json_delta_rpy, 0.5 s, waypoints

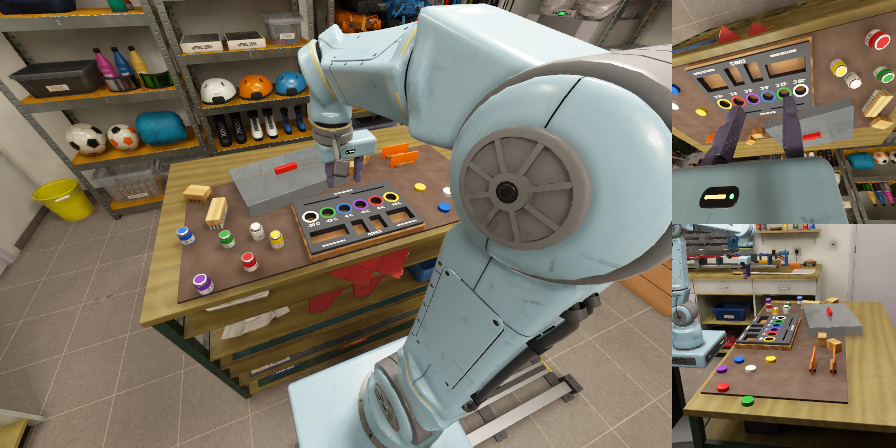R 401 20 256, 0 0 -100, 0 100 0, 46. Base. Camera 16 156 544, 66 -24 -71, -35 -94 0

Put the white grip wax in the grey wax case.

{"arm": {"position": {"x": 91.6, "y": 134.9, "z": -103.7}}}
